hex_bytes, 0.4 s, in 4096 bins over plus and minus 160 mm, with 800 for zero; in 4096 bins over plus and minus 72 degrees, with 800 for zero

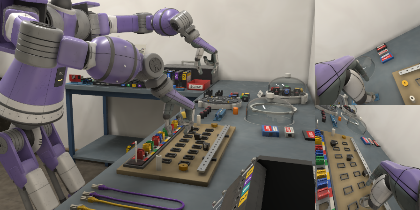R 62 296 1003, -2 100 0, 94 2 35, 20, tips 15 23 125, 16 72 125, 6 43 74, -10 40 66. L 199 164 1408, 0 100 0, -100 0 8, 19, tips 15 -23 125, 15 -70 125, 6 -43 74, -10 -40 66. Base. Camera 384, 0 21 98, 100 0 0

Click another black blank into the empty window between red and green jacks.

813B457F97C17FC4CACB2800800800800800800800800800800800800800800800800800800CD0800800800800800800800800800800800800800800800
